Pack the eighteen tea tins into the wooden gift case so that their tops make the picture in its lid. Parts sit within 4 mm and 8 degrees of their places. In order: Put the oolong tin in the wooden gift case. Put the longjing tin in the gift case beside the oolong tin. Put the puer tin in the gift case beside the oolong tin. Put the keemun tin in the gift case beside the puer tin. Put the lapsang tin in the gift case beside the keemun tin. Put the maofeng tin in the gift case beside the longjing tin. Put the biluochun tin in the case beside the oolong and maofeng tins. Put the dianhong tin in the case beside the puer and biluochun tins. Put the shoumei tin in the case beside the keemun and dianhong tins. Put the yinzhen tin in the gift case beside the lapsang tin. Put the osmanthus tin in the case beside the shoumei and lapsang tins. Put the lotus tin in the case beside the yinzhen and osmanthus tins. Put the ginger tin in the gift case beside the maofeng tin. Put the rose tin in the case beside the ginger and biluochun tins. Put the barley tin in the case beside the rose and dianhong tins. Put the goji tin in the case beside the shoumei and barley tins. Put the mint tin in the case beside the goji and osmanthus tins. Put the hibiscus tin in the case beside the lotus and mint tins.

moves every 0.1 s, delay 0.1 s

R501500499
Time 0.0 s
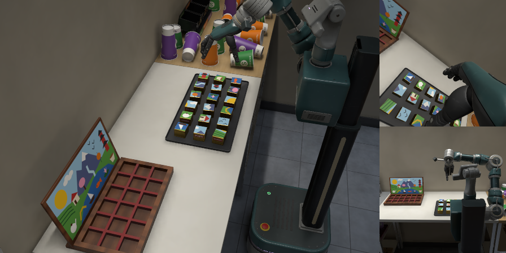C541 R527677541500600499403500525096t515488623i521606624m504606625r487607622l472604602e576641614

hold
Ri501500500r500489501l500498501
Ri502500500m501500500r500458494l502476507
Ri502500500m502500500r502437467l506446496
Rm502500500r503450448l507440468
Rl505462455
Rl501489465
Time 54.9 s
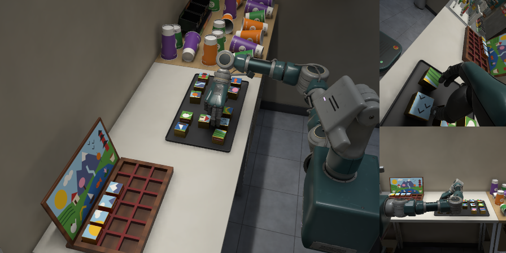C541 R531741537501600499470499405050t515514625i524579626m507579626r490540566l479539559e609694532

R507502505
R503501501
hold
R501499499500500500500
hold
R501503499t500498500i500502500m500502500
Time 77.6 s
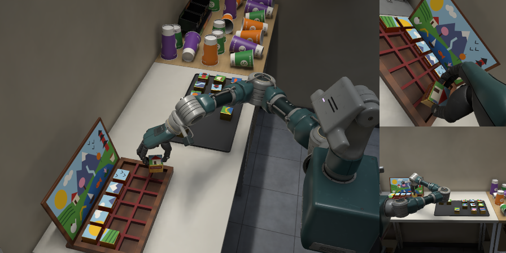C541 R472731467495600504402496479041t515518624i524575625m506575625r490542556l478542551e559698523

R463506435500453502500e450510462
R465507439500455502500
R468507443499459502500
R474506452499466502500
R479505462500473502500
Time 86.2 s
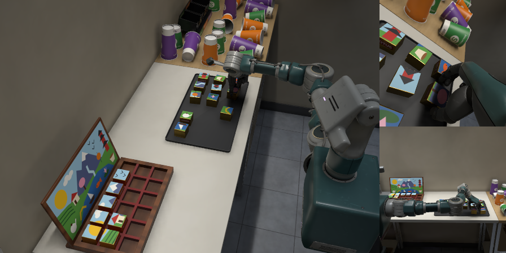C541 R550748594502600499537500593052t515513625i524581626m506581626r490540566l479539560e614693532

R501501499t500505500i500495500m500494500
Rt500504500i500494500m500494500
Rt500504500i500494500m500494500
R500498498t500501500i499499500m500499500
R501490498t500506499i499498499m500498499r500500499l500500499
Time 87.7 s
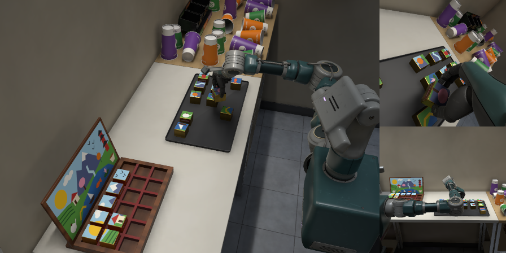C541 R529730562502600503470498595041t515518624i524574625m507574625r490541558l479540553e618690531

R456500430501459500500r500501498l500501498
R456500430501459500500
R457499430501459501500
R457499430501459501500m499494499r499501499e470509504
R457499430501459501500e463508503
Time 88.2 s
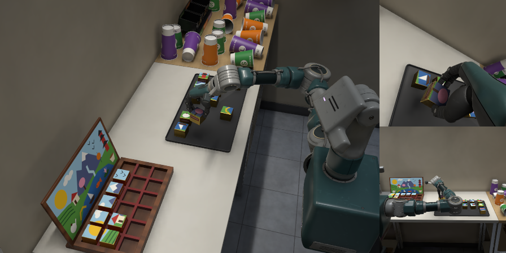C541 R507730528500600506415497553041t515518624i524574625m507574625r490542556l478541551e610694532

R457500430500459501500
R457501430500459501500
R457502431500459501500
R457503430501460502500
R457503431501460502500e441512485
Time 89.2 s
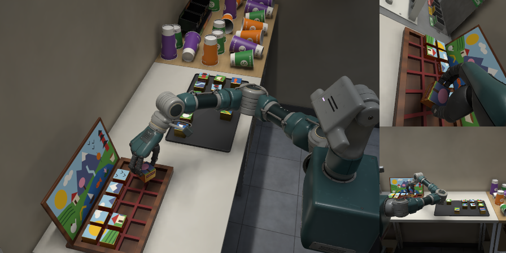C541 R464733460492600499435494424041t515518624i524574625m506574625r490542556l478541551e554705519

R470504449500470502500
R477503460500476502500
R485503473500484501500
R491501483500490501500
R496500492
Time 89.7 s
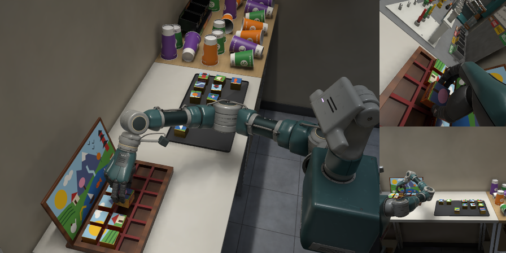C541 R451735439492600495473493404041t515518624i524574625m506574625r490542556l478541551e532707498

hold
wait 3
R501500499
hold
R501500499
hold
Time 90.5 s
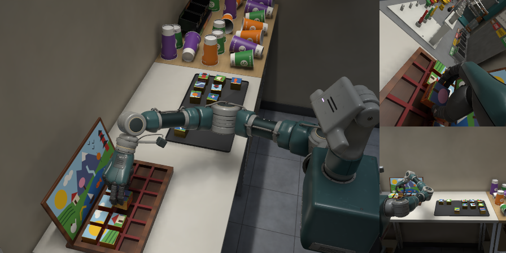C541 R450735438491599494475492404041t515518624i524574625m506574625r490542556l478541551e530707496

hold
R501508499501499501500
R501516499501498502500
R502519499
R502516500
R504511500
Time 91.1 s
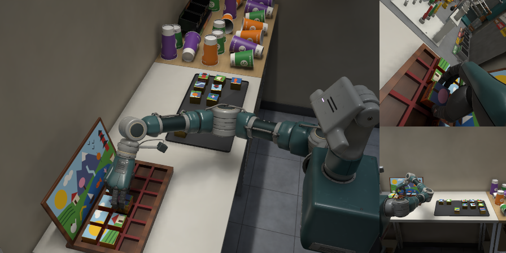C541 R450741438490599495477493403041t515518624i524574625m506574625r490542556l478541551e531709496

R505507501
R503503500
R501503500499500499500
R499505500499500497500
R498506500499500495500
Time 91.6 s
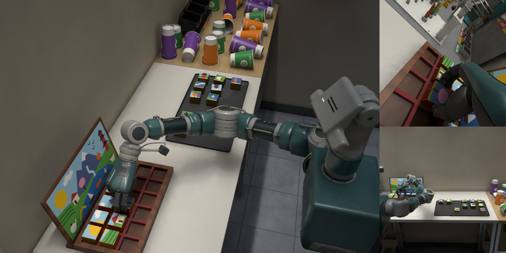C541 R451744438491599494477492403041t515518624i524574625m506574625r490542556l478541551e532712497

R498505499499500496500
hold
hold
hold
hold
R500501499500500498500t500509499i500495500m500495499
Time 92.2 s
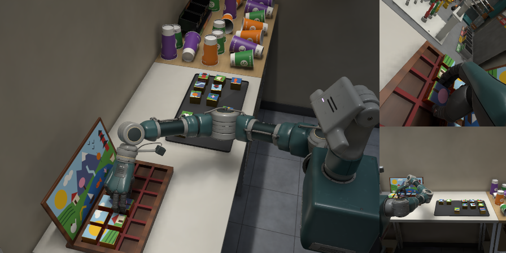C541 R451746438495600493476492403041t515518624i524574625m506574626r490542556l478541551e530712495

R500502499500499497500t500503500i500498500m500498500
R500502500t500499500i500501500m500501500
R501499501500500499500t500499500m500501500
R502491501t500498500i500502500m500502500e500493502
R502484502500501500500t500497500i500502500m500502500
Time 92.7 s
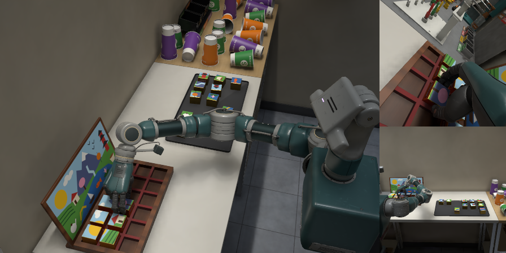C541 R451746439498600492477492403045t515517624i524577626m506576626r490542556l478541551e529712493

R505476509500506500500t500497500i500503500m500503500
R509475520500512500500r500499502l500499501
R515481537501520500500t500499500r501497503l500498505
R520491551501527500500t500501500r500499506
R524497562500534499500t500501500r500499504e552498549
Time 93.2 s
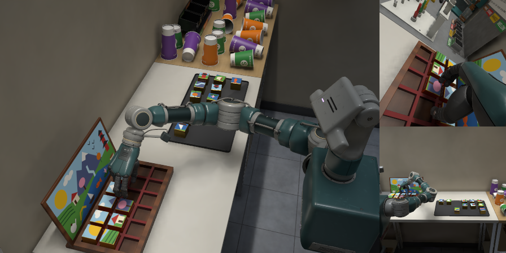C541 R455737450497600494457493410051t515514625i524579626m506579626r490540558l478540554e535708503

R526499567500537499500r500500503l501500502e558493547
R527499568500538499500r500500502l501500502
R528499568500538499500r500500502
R527499568500539499500r500500502l500500502
R527499568500539499500r500500502l500500502
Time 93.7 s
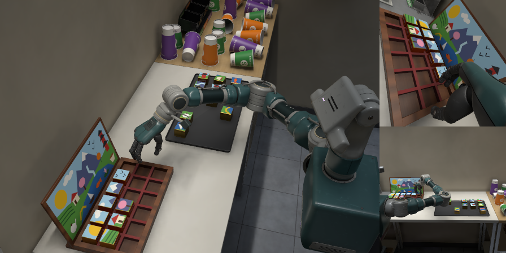C541 R468737484495600497411494454050t515514624i524580626m506580626r490540563l479539557e563705524

R527500568500538499500r500500502
R527499569500538498500r500500502
R527499569500539498500
R526500569500539498500e530489506
R527501569500539499500e525490504
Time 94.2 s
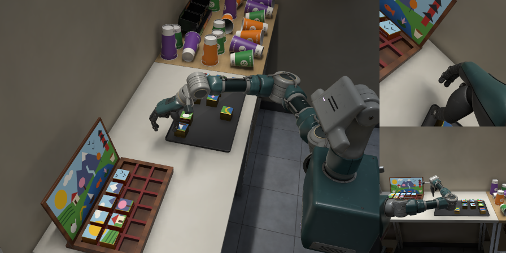C541 R481737519496600501402496520050t515514624i524580626m506580626r490540566l478539559e585701531

R526501569500539499500
R527502568499538499500
R526503568499538499500
R527504569499539499500
R527505569499539499500
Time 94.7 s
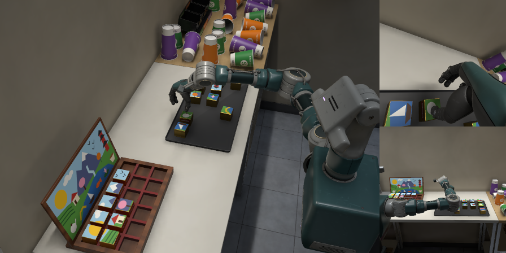C541 R494738554498600502435498576050t515514624i524580626m506580626r490540566l478539559e594698533

R527506569499539499500
R526506568499538499500
R525506564499537499500e472502496
R523506559499534499500e466500494
R519505549500528499500e463498493
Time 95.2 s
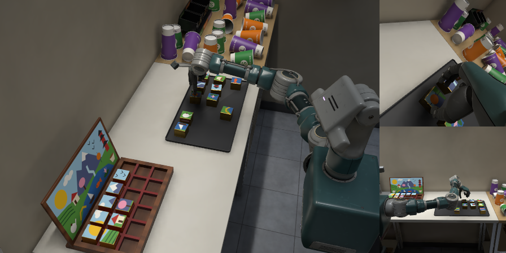C541 R508741592500600500502500600050t515514625i524580626m506580626r490540566l478539559e583699531

R515504538500522499500
R510502525500515500500
R507502514500509500500
R504501505500504500500
R501500500
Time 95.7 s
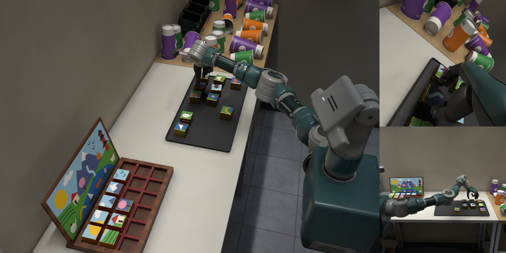C541 R513742605501600499526500596050t515514625i524580626m506580626r490540566l478539559e572698528

hold
hold
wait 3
R501498497
hold
R502498497
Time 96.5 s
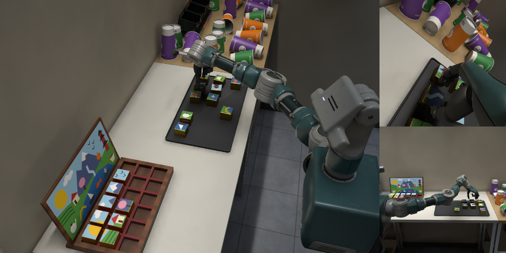C541 R513742605501600499526500596050t515514625i524580626m506580626r490540566l478539559e572698528

hold
hold
hold
R501507498t500497500i500502500m500502500
R501514498
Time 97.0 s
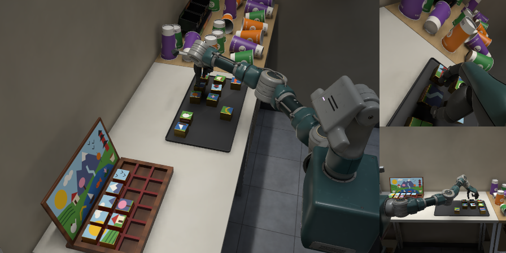C541 R513742605501600499526500596050t515514625i524580626m506580626r490540566l478539559e572698528

R501516498
R501512499501501500500
hold
R502502498
hold
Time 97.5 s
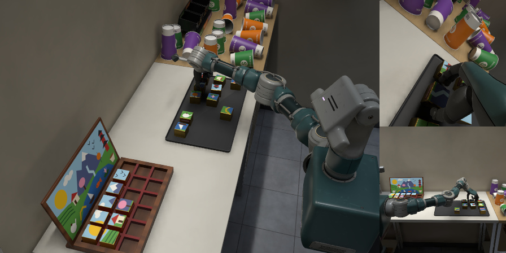C541 R513748605501600500527500596054t515512624i524581626m506581626r490540566l478539559e572701528

hold
hold
R501500498t500506500i500495500m500494500
R501501498
Ri500495500m500494500
Rt500504500i500494500m500494500
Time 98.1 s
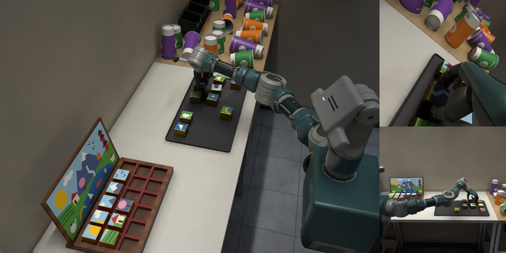C541 R513749605501600500527500596045t515516625i524577626m506576626r490540566l478539559e572701528

Rt500499500i500494500m500499499
R501498498t500501500i500499500m500498499
R501490498t501506499i500499499m500497499r500500499
R500479497500499500500t501512498i499497499m500495499r500500497l501500498
R498466491500496500500t501514498i499495499m500494498
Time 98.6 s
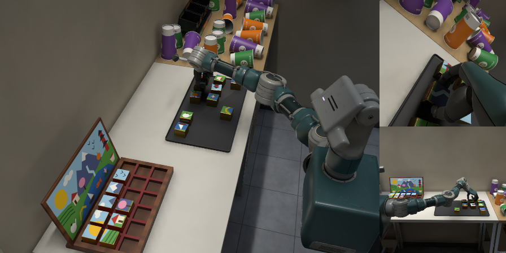C541 R513747605501600500527500596043t515516624i524574625m506574625r490540566l478539559e572701528

R495459483500491500500t501512498i499494499m500493498r500500497l501500497
R490461469501482500500r500500497
R484469454501473500500r500500497l500500498
R478482440501465499500t500512498r500500497l500500498e532497507
R474492431501460499500
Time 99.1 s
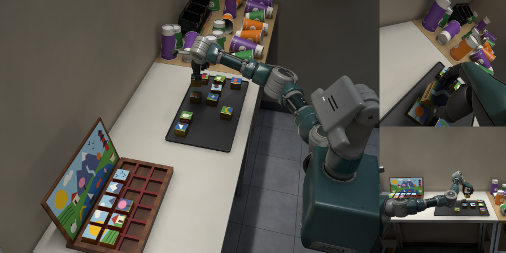C541 R508730591501600501499499600041t515517624i524574625m506574625r490540561l479539555e581697531

R472499425501457499500r500501497l500501498
R471500424501456500500
R471499425501456501500l500501498
R472499425501456501500r499501498l500501498
R472499425501456500500e497499500
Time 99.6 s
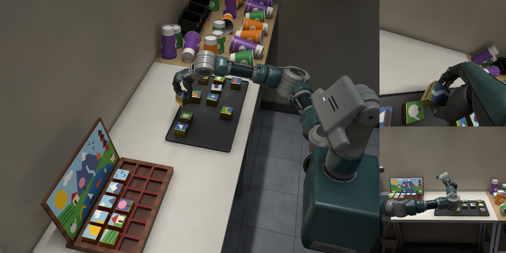C541 R493730551500600505426497568041t515517624i524574625m506574625r490541557l478541552e593697533

R472499425501456501500
R471499425501457501500m500493498r500502499l500501499
R472501425501457501500
R471501425501457501500
R472502425500456502500
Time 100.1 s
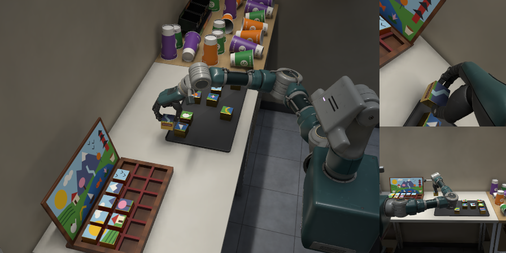C541 R479730515497600505400497499041t515517624i524574625m506574625r490543556l478542551e583699531

R472503425500456502500
R472505426500457502500e453509484
R472505426500457502500
R472505427500458502500
R474505430500460501500
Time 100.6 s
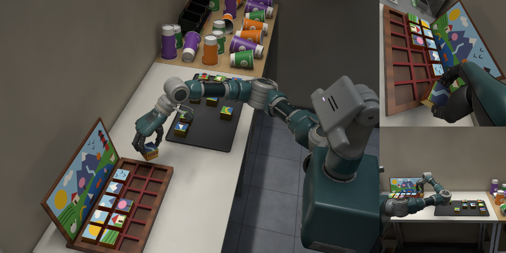C541 R466732482492600501423494436041t515517624i524574625m506574625r490543556l478542551e564703525

R477505435500463501500
R481505445500468502500
R485504457500475502500
R490502471500483501500e476499476
R495501482500490501500e485498485
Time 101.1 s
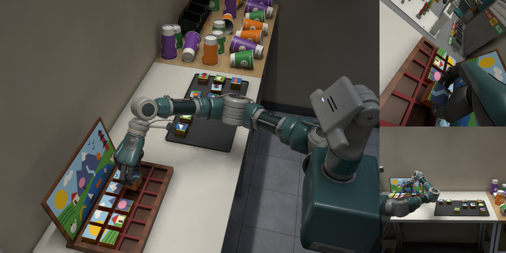C541 R455735453492600495471493405041t515517624i524574625m506574625r490543556l478542551e537707505

R499500491500495501500e493498493
R500500496
R500500499500500500500
hold
R501500499
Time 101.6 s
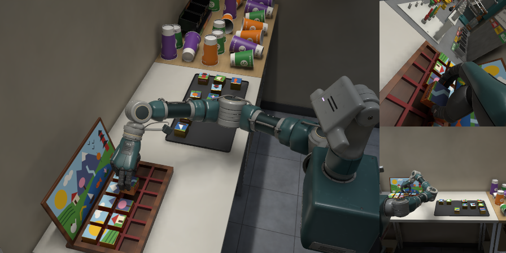C541 R454735452492599494475492403041t515517624i524574625m506574625r490543556l478542551e536706503

hold
hold
R501500500
hold
hold
R501499499
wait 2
R501508499501499501500
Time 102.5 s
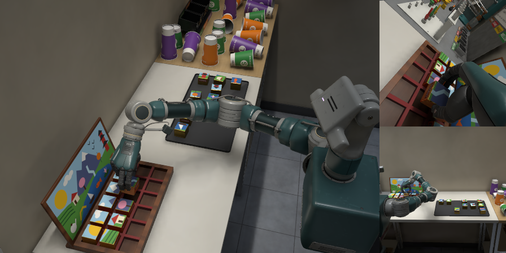C541 R454735452492599494475492403041t515517624i524574625m506574625r490543556l478542551e536706504

R501516498501499503500
R501520498
R502516499t499512498i500494499
R503511500
R504507501
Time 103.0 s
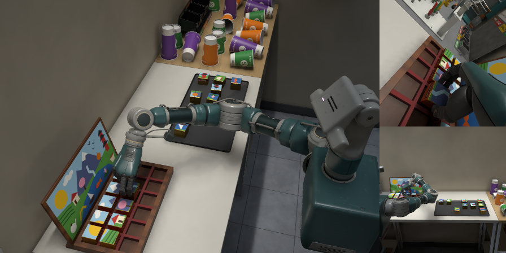C541 R454743452489599495476492403041t514517624i524574625m506574625r490543556l478542551e537710504

R504504501
R502504500500500499500
R499505500500500496500
R498506499499499494500
R498504499
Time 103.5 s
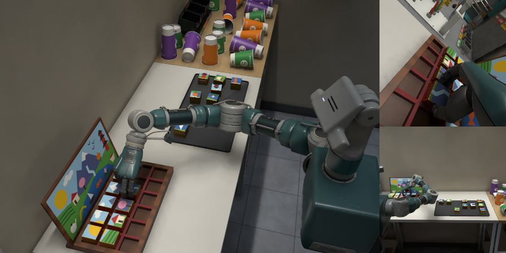C541 R455746452493600494476493403041t514518624i524574625m506574625r490543556l478542551e537711503

hold
Rt501512498
R502499499
hold
R501500499
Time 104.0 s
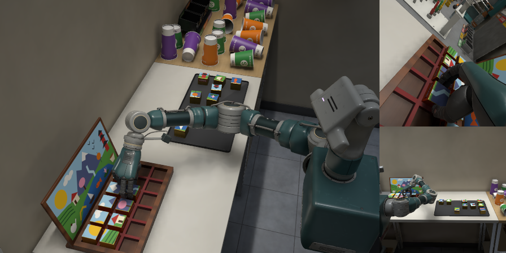C541 R454746452495600493477492403041t515518624i524574625m506574625r490543556l478542551e536711502

R500501499500500499500t500506499i500497499m500496499
R500502499500500497500t499500500i500499500m500499500
R500502500t500499500i500501500m500501500
Rt500499500i500502500m500502500
R501496501500500500500t500498500i500502500m500502500
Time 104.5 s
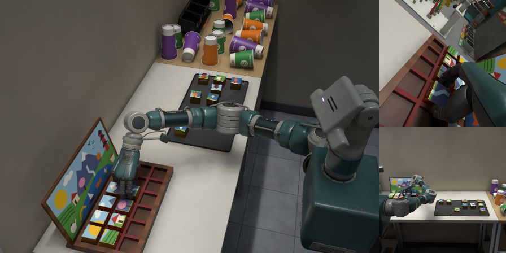C541 R454747452497600493476493403044t514516624i524576625m506575625r490543556l478542551e535711501

R502487501t500497500i500502500m500503500
R505476504t500498500i500502500
R511468510500499500500m500501500
R519469523m500501500r500499502l500499501e511485518
R528478536501498499500r500498506l501498505e522490525
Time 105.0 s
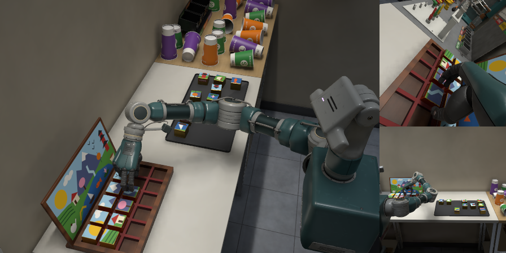C541 R457737456497600493477493403049t514514624i524579625m506578625r490543556l478542551e536708503

R536489547502498499500r500499505l500498504e531495530
R540496553502498499500r500499503l501498505e538499531
R543499556502498499500r500498504l500500503e540499530
R544500557502497498500l500501503e540499526
R544500556r500499503l500500502e540498523
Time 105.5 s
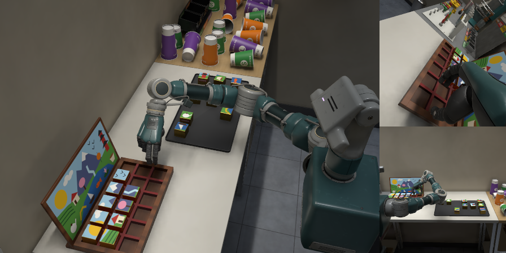C541 R475733481499600496480496402050t514514624i524579625m506579625r490540563l478540557e553705518

R543500556501498498500r500500502e539496520
R543500557502497499500e538495517
R544500557502497499500r500501501l501500501e536495514
R543500555502497499500e534495511
R540500552502498498500e529494508
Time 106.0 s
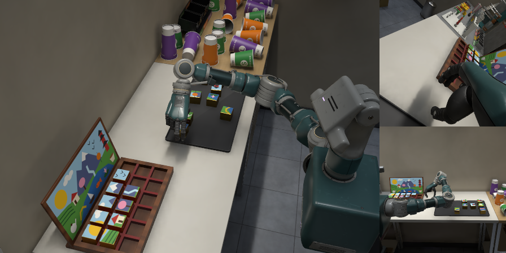C541 R497733510501600497484498401050t514514624i524579625m506579625r490540566l479539559e573703528

R535500545502498498500e523493506
R529499536
R521499526502499499500l500499500
R514499517
R508500508
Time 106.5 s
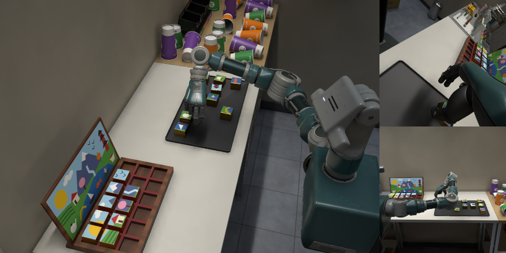C541 R512733530502600500487500401050t514514624i524579625m506579625r490540566l479539559e585700531

hold
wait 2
R501499499
B500499500
B500496500
B500490500
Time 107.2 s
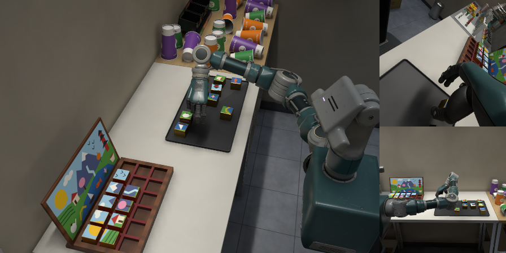C541 R513733532503600500487500401050t514514624i524579625m506579625r490540566l479539559e586700532

B500482499
R501500500 B500474499
B500468499
B500462500
B501458499
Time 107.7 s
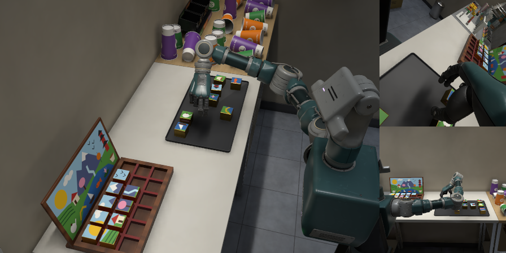C541 R516733543503600500487500401050t514514624i524579625m506579625r490540566l479539559e588700541

B501453499
B501451499
B500449499
B500449499
B500449499
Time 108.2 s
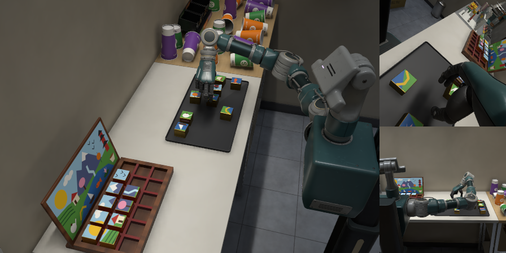C541 R522733567503600500486500401050t514514624i524579625m506579625r490540566l479539559e594700563

B501450499
B501453499
B501458499
B500463499
B500469499
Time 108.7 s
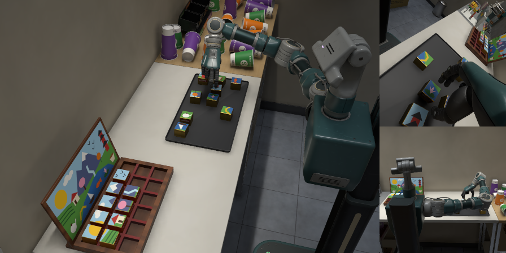C541 R529733592503600500486500401050t514514624i524579625m506579625r490540566l479539559e602700591

B500475499
B500482500
B500489500
hold
hold
